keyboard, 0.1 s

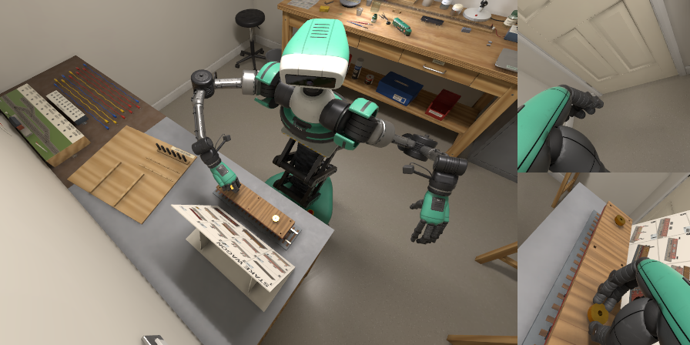R -160 889 516, 3 100 -3, 71 -4 -70, 18, tips 14 30 124, 23 63 125, 6 62 125, -10 40 59, -21 40 53. L 476 797 303, 0 100 1, 25 -1 97, 96, tips 15 12 123, 21 -106 124, 4 -106 125, -13 -107 122, -28 -104 102. Base. Camera 1826, -5 84 55, 100 5 0

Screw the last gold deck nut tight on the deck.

R> e8 x15
